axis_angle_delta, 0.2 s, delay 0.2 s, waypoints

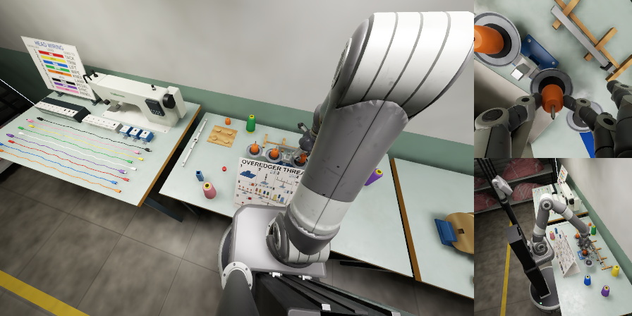R 454 -136 885, 2 -4 -100, 46 -89 5, 29, tips 0 -28 176, 30 95 176, 0 24 177, -30 95 176. Base. Camera 8 163 1567, 51 4 -86, 9 -100 0

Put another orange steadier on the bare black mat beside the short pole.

position: -0.1 0.0 -1.3; rotation: -0.28 0.96 0.05 0.2; gripper: 1.4; thumb: 0.0 1.1 -0.3; index: 0.0 0.0 0.0; middle: 0.0 -1.8 -0.6; ring: 0.0 0.0 0.0
base: 0.0 0.0 0.0
